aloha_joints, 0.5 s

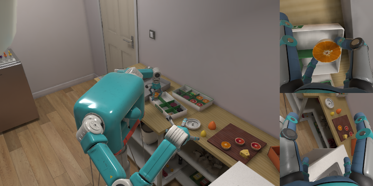R joints 58 44 -22 106 105 -85 67, 425 -96 410, -4 77 -64, 100 3 -4, 126, tips 0 -73 123, 72 0 123, 0 72 123, -72 0 123. L joints -53 43 45 109 61 -89 -26, 24 657 85, -5 5 -100, -100 -7 5, 50, tips 0 31 123, 87 0 116, 0 -33 123, -87 0 116. Torso joints 524. Base. Camera 581 -916 1172, -34 77 -54, 92 39 -3
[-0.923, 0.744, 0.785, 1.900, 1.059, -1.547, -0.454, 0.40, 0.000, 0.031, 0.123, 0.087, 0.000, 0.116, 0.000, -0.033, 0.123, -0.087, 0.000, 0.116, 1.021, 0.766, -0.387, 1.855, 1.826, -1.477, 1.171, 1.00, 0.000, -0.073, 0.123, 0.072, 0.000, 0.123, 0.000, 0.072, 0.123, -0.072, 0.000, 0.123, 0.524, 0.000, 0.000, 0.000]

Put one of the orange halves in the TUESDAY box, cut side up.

[-0.866, 0.720, 0.679, 1.819, 0.951, -1.452, -0.475, 0.28, 0.000, 0.027, 0.123, 0.091, 0.000, 0.112, 0.000, -0.028, 0.122, -0.091, 0.000, 0.113, 1.021, 0.766, -0.386, 1.855, 1.826, -1.477, 1.171, 1.00, 0.000, -0.073, 0.123, 0.072, 0.000, 0.123, 0.000, 0.072, 0.123, -0.072, 0.000, 0.123, 0.524, 0.000, 0.000, -0.001]
